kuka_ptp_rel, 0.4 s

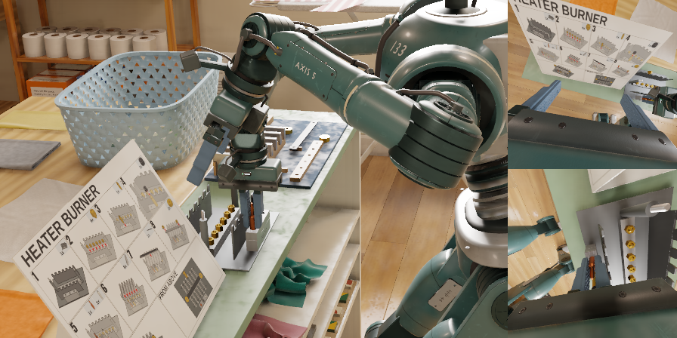R joints 84 8 -99 95 84 -81 2, 389 45 63, 0 1 -100, 100 -7 0, 11. L joints 0 101 26 129 98 -81 39, 386 336 313, 47 -3 -88, -7 -100 -1, 110. Torso joints 379. Base. Camera 88 1441 792, 19 -90 -40, -98 -18 -5

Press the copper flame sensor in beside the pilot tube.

R: PTP_REL {A1 0.01, A2 -0.03, A3 0.01, A4 -0.05, A5 0.04, A6 -0.01, A7 -0.04}
R: GRIP(25.7)
